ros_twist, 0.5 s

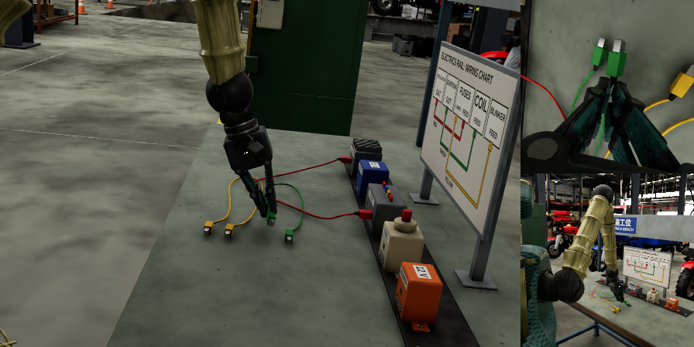R 577 -449 54, 29 -26 -92, -70 60 -39, 6. Camera -160 -1254 477, 63 71 -32, 77 -64 9

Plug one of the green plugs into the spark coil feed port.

twist: {linear: {x: -0.010, y: -0.056, z: 0.040}, angular: {x: 0.23, y: 0.57, z: 0.81}}
gripper: {position: 0.000}
